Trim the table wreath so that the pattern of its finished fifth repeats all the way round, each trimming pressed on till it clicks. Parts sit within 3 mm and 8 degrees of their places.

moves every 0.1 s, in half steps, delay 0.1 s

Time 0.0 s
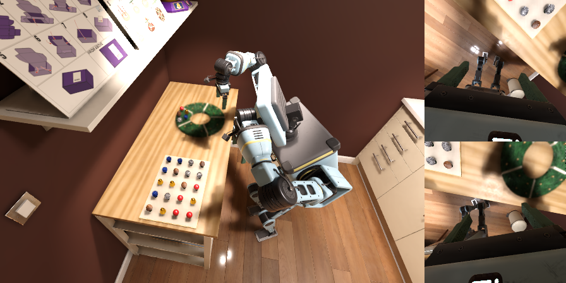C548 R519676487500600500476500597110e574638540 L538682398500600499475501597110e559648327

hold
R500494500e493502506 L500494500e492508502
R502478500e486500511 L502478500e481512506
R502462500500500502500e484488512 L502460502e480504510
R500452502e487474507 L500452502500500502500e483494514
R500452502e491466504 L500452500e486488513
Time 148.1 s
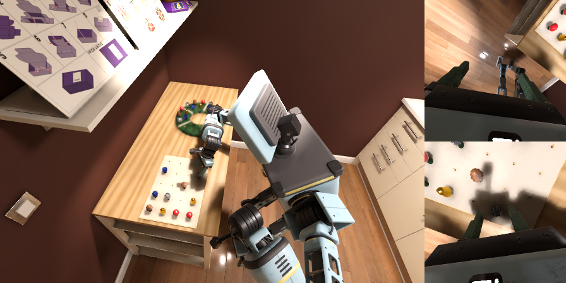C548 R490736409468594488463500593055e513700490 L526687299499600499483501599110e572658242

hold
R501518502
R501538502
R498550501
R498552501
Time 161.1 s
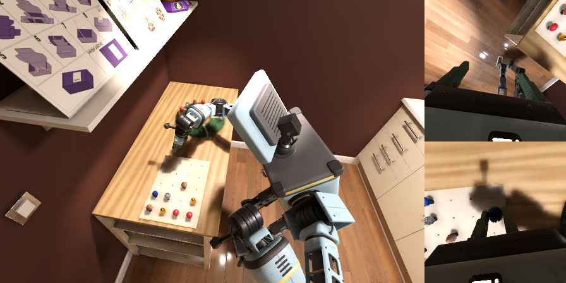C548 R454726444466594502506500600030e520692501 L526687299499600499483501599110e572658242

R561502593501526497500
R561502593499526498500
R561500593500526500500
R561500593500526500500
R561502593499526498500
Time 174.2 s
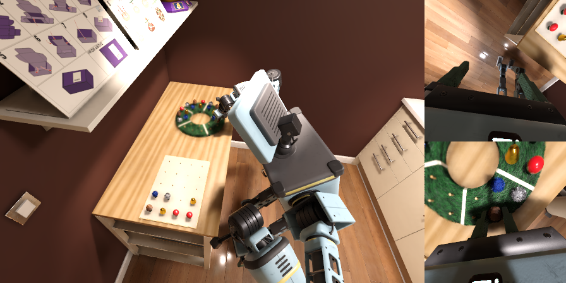C548 R519737518480594528578498563030e599655520 L527687299499600499483501599110e572658242

R499524498
R500522500
R500524500
R497520504
R497518504
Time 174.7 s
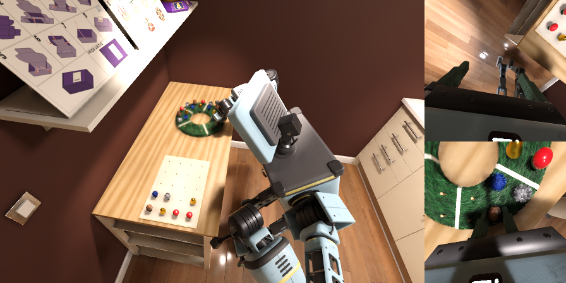C548 R519743518480594529578497562030e595656522 L527687299499600499483501599110e572658242

R497518504501500497500
hold
R498508501
R498498501
R498496501
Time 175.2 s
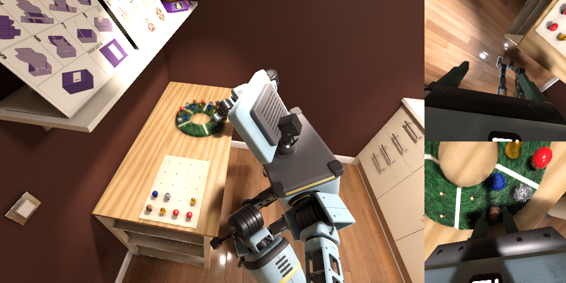C548 R519743518480593530578497562030e595656522 L527688299499600499483501599110e572658242

R498494501
hold
hold
R498494501500500500513
hold
R498496501
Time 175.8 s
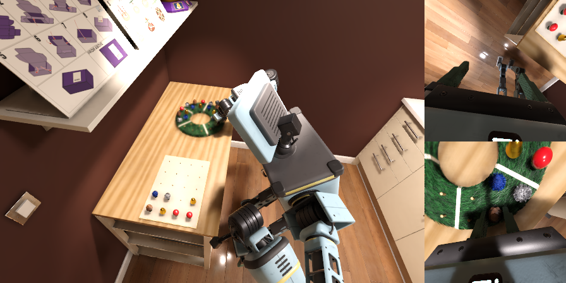C548 R519743518480594529578497562039e595656522 L526687299499600499483501599110e572658242

hold
hold
hold
R502486499
R502462499e517496494
R497444495500498500513e523494493
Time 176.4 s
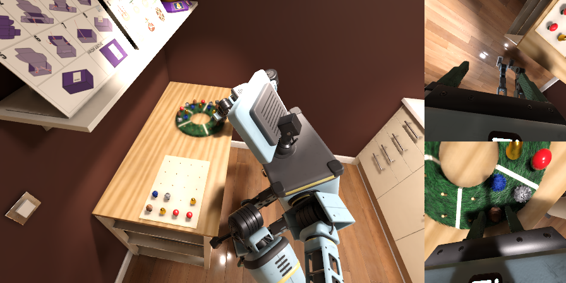C548 R519742518481594529578497562043e596656521 L526687299499600499483501599110e572658242

R490438485500494500500e515494495
R481446465500488500500
R465460442500480500500
R453478423500474500500
R448492412499472498500
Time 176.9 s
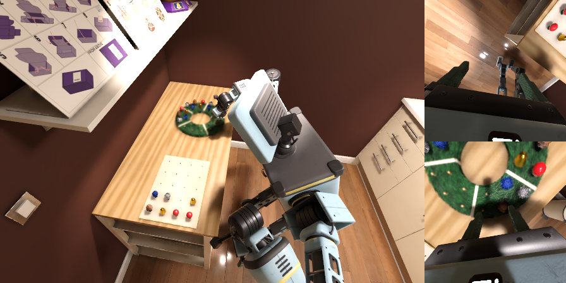C548 R514728511478594527572497569056e596655521 L527687299499600499483501599110e572658242

R445498407499470498500
R446500404500468500500
R447500401500468500500
R451500399498468501500
R453498400498468501500
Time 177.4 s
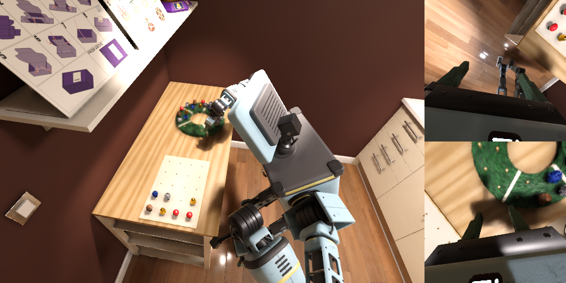C548 R500727486472594520550497586056e573666525 L527687299499600499483501599110e572658242

R455498400500468500500
R459500398500468500500
R461500394500468500500e394564461
R468500393498466501500
R469498392499466503500
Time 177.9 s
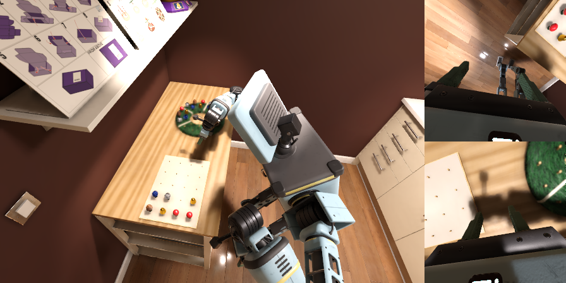C548 R489727458468594510523498597056e544685519 L526687299499600499483501599110e572658242

R476500392500468500500
R479500390500468500500
R484500390500468500500
R486500391500468500500
R491498391498468501500e437510422
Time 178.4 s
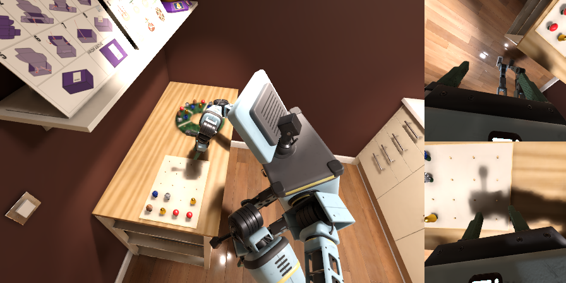C548 R483727428466594499492498600056e520696500 L526687299499600499483501599110e572658242

R495500389498468501500e441490426
R497500390498468501500e447486424
R500500391500468500500
R502502390500468500500
R503508389498468501500
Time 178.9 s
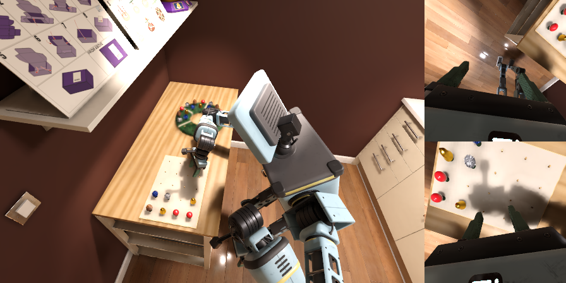C548 R481727398468594489463499593056e504696478 L526687299499600499483501599110e572658242

R506516394498470501500
R506528403498474501500
R504536427498480501500
R503540456499488498500
R501532479499494498500
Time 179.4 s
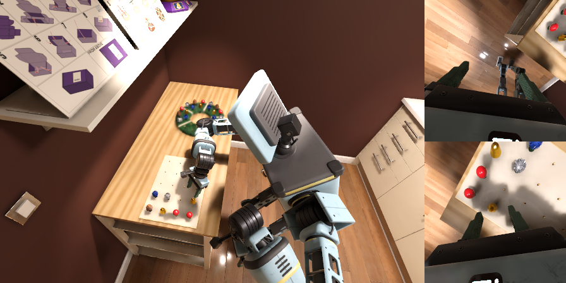C548 R483732372472594480441499581056e498699457 L526687299499600499483501599110e572658242

hold
R500504500
hold
hold
R501520502
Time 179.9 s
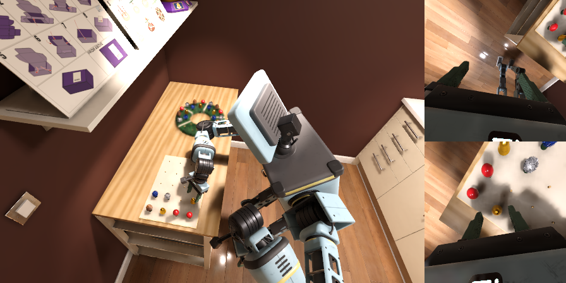C548 R483737369473594479439500579056e498701456 L526687299499600499483501599110e572658242

R501542502
R499556503
R498558501
R500546500
R500528500500500500460
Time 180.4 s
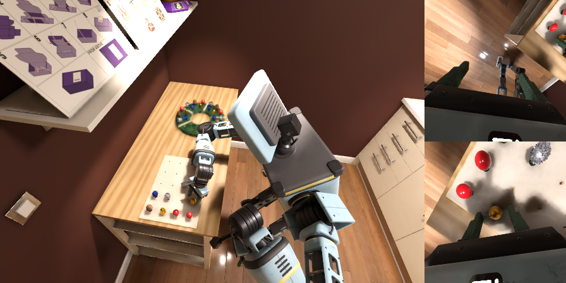C548 R483749370473594479439500579056e500706457 L526687299499600499483501599110e572658242

R500514500498500501460
R501508502500500500460
R501502502500500500467
R500502500
hold
R500498500
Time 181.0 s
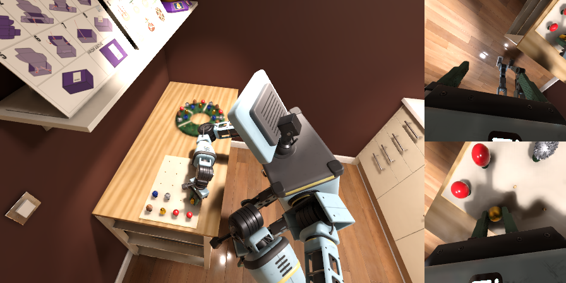C548 R483751370473594479439500579029e501708458 L527687299499600499483501599110e572658242

R500476500
R499448503
R500422509500502500500
R503412521500506500500e489462505
R504422540500510500500e495468522
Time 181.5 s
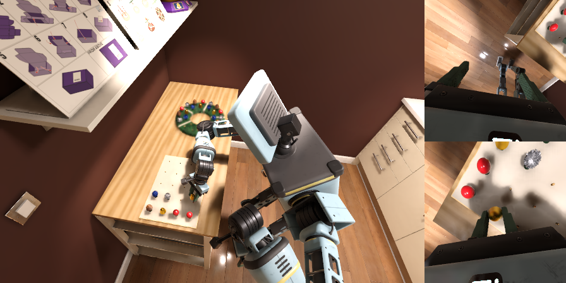C548 R483739371473594479440500580029e499703458 L526687299499600499483501599110e572658242

R503442561500516500500e502474541
R503466583500524500500e513484563
R505486600502528499500e525494579
R505498609502530499500
R506500613500530500500
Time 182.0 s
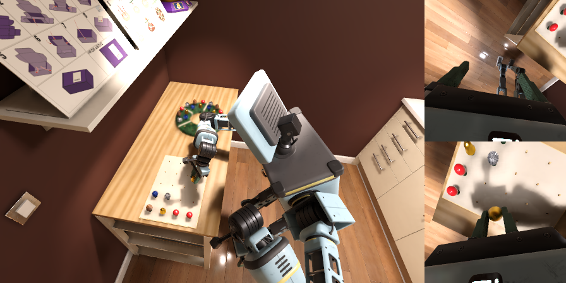C548 R484728392469594485456500590029e502697471 L526687299499600499483501599110e572658242

R506502613500532500500
R508502612500532500500
R508500612500530500500
R509500614500530500500
R513500612499532498500
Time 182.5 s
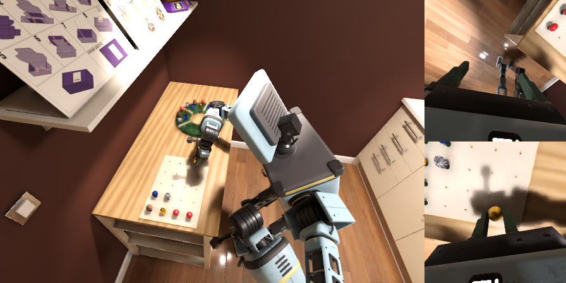C548 R486728422466594494484500599029e516695496 L526687299499600499483501599110e572658242

R513500612499532498500
R514500611500532500500
R516502610502532499500
R516502610500530500500
R517500612500530500500
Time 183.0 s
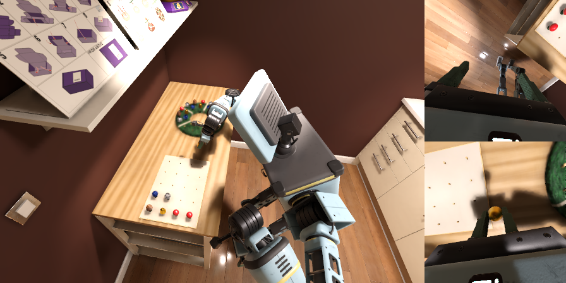C548 R489728453466594505513500599029e540686517 L526687299499600499483501599110e572658242

R519500611500532500500
R521500610500532500500
R522502609500532500500e596446515
R523500611500532500500e590456507
R523500611500532500500
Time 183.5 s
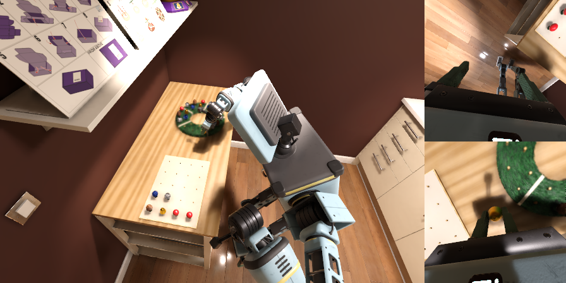C548 R495728483469594514542500591029e567671525 L526688299499600499483501599110e572658242

R522500609500530500500
R524504608499530498500
R524506604500530500500
R522520590500526500500e535486494
R517534570500520500500e519498497
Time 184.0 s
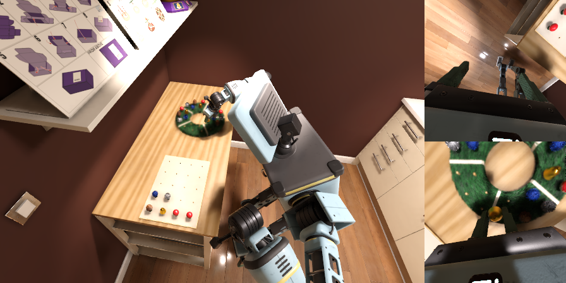C548 R501729512474594522565500576029e586661524 L527687299499600499483501599110e572658242

R509544540500512500500
R504544518
R501526506
R501508502
hold
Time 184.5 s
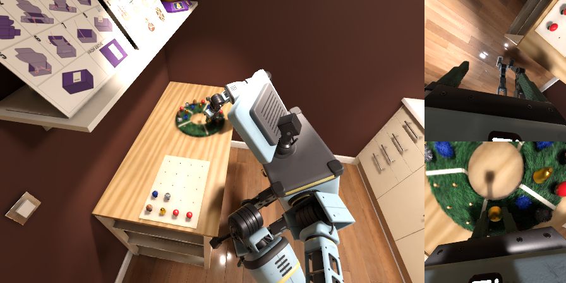C548 R503738520476594524571500571029e587661524 L526687299499600499483501599110e572658242

hold
R499514498504500498500
R499526498506502495500
R499528498
R500522500502500499500
R501520502
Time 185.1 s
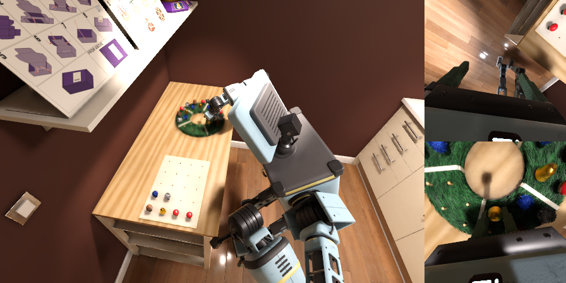C548 R503742520478594527571497570029e584662525 L526687299499600499483501599110e572658242

R500522500
R498522501
R498518501
hold
hold
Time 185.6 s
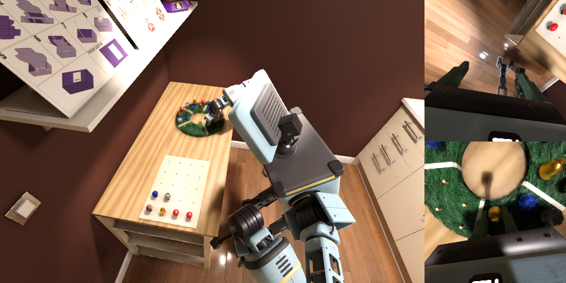C548 R503745520477593527571497570029e583662525 L527687298499600499483501599110e572657242

R500506500
R500496500
R502494499
hold
hold
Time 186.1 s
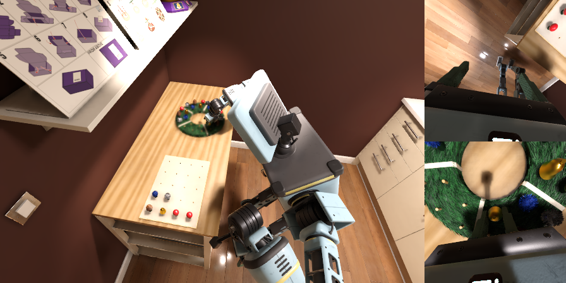C548 R503745520478594527571497570029e583662525 L526687299499600499483501599110e572658242

R499494498500500500514
hold
R502498499
hold
hold
R500500500
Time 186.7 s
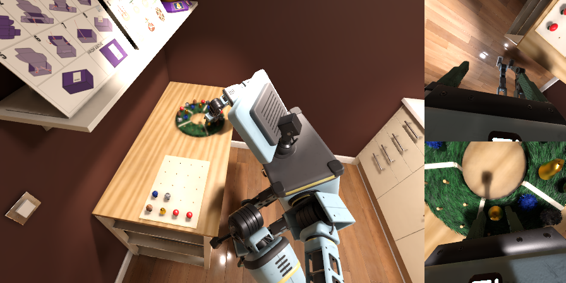C548 R503745520478594527571497570043e583662525 L526687299499600499483501599110e572658242

R500496500
R500474500e511502499
R499452498500500500513
R498438487500496500500
R496438473500492500500
R487452446500486500500
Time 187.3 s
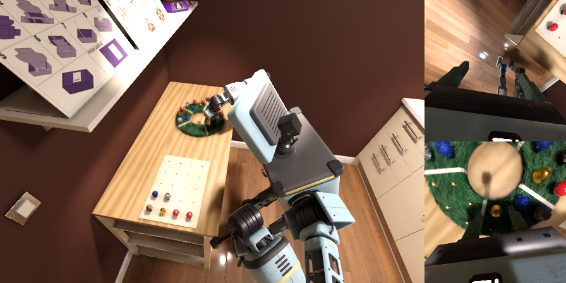C548 R503736519477594526570497571056e586661524 L527687299499600499483501599110e572658242

R480472423500482500500
R476488405499476498500
R473496395499474498500e440540509
R471500392500472500500
R469500392500472500500
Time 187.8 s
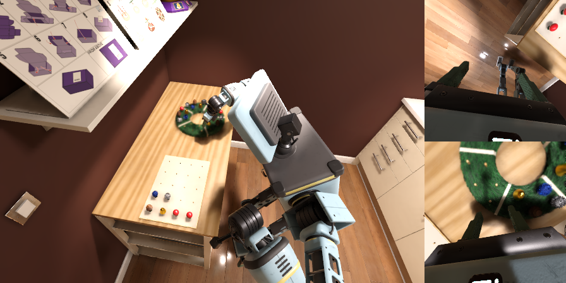C548 R498729497473594521556497583056e577665526 L526687299499600499483501599110e572658242

R471500392500472500500
R471500392500472500500
R473500391500474500500
R473500391500472500500
R471500392498472501500
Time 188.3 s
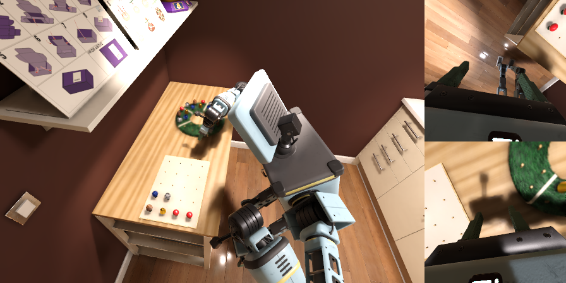C548 R490729468469594514533497594056e553680522 L527687299499600499483501599110e572658242

R471498392498472501500
R472498393500472500500e404544436
R471500392500472500500e407534430
R473500391500474500500e414528424
R473500391500474500500
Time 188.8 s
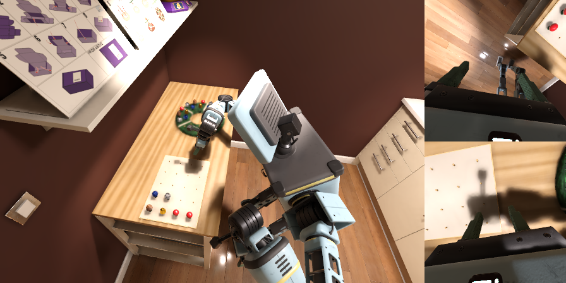C548 R483729438466594505508498600056e526693507 L526687299499600499483501599110e572658242

R471498392498472501500
R474500392498472501500
R474500392498472501500
R474500392500472500500
R473498391500474500500
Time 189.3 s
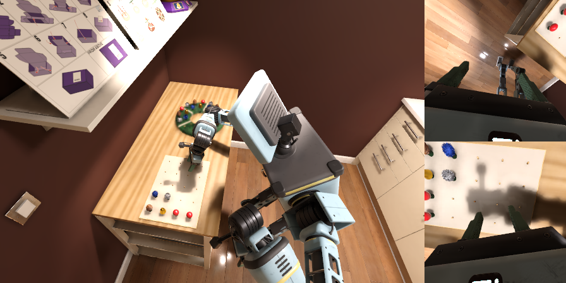C548 R476729409467594495482499598056e508698484 L526687299499600499483501599110e572658242

R473500391498474501500
R473500391498472501500
R474500392498472501500
R474500392498472501500
R474506392498472501500
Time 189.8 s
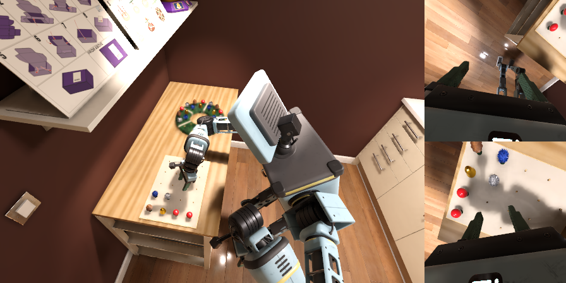C548 R468729379469594487458499591056e498697460 L526687299499600499483501599110e572658242

R475514399498474501500
R476524411498478501500
R483532437498484501500
R490534465500492500500
R496524487500496500500
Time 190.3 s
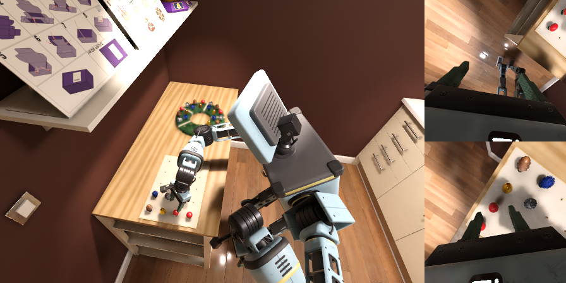C548 R463734355473594480439500580056e496696439 L526687299499600499483501599110e572658242

hold
hold
hold
R498518501
R498538501
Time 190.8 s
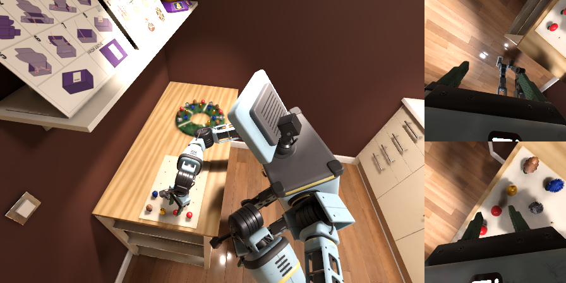C548 R462737353473594479438499578056e497697437 L526687299499600499483501599110e572658242

R501550502
R501550502
R500540500
R500524500500500500460
R500512500500500500460
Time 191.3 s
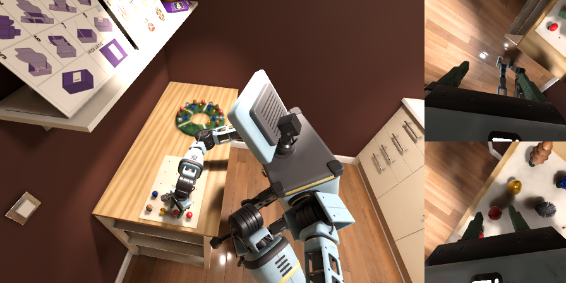C548 R462748353473594479438499579056e498702438 L526687299499600499483501599110e572658242

R498506501500500500460
R498502501500500500460
R500502500500500500469
hold
R500496500e502506499
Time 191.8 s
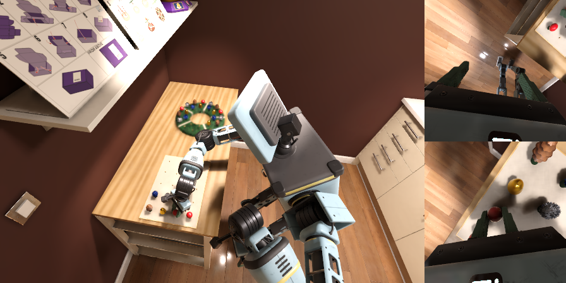C548 R462750353473594479438500578029e498703438 L527687299499600499483501599110e572658242

R500476500
R501450502
R504424507500502500500
R507412519500506500500
R510420538500510500500
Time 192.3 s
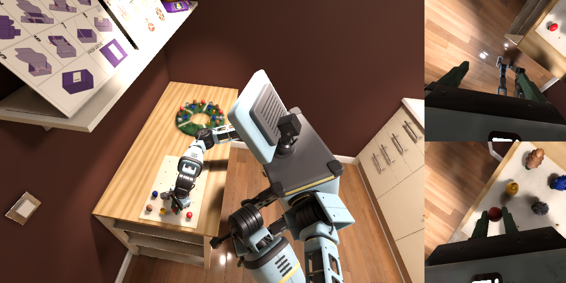C548 R462740354473594479438500579029e497699438 L526687299499600499483501599110e572658242

R515440557500514500500
R520466577500520500500
R523484593500524500500e508510576
R526498603499526498500
R528502607499528498500
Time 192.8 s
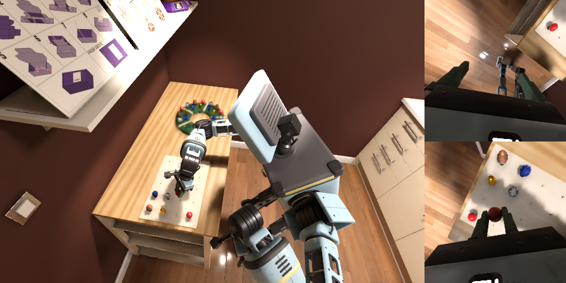C548 R467726371469594483451500587029e496695453 L526687299499600499483501599110e572658242

R529504608502528499500
R529502608502528499500
R528502607500528500500
R529502608500528500500e541482593
R531502608499528498500e548474592
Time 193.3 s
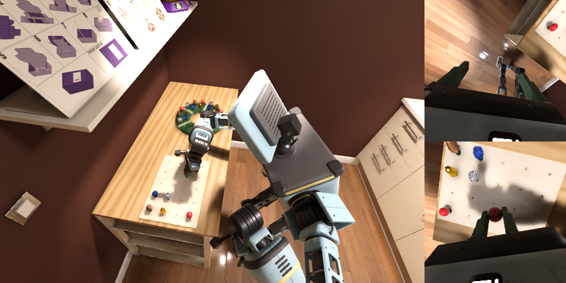C548 R474726400466594491475500597029e504697477 L526687299499600499483501599110e572658242

R531502608499528498500e555480589
R531502608501528497500
R530502606502528499500
R530500606500528500500
R532502607500528500500
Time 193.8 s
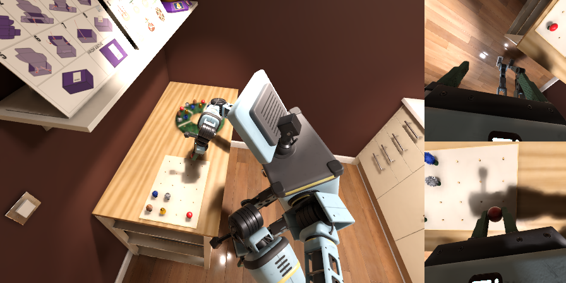C548 R482726429465594500501500600029e519691501 L526687299499600499483501599110e572658242

R532502607499528498500
R532500607499528498500
R533500604500528500500
R533500604500528500500
R534502606500528500500
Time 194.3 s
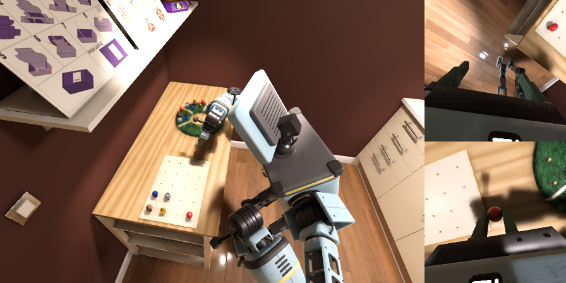C548 R491726458467594509527500596029e545682520 L526687299499600499483501599110e572658242

R534500606500528500500
R533500604500528500500
R533500604499528498500
R534504606499528498500
R534506601500526500500e582462491
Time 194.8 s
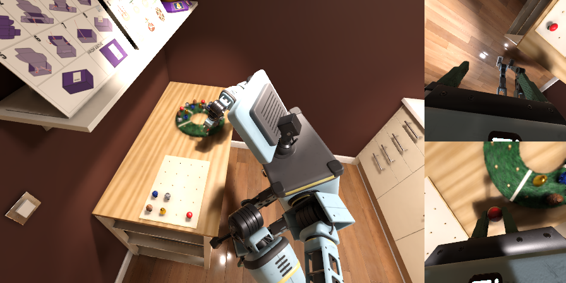C548 R500726486471594517551500586029e575667526 L527687299499600499483501599110e572658242

R528520584500522500500e561480492
R520534564500518500500
R512544539
R505542520502504499500
R501528506
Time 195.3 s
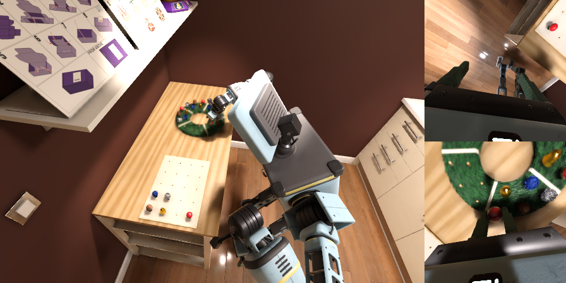C548 R506732506474594522565500576029e589661524 L527687299499600499483501599110e572658242

R500510500
hold
hold
R499512498502500499500
R499524498505500497500
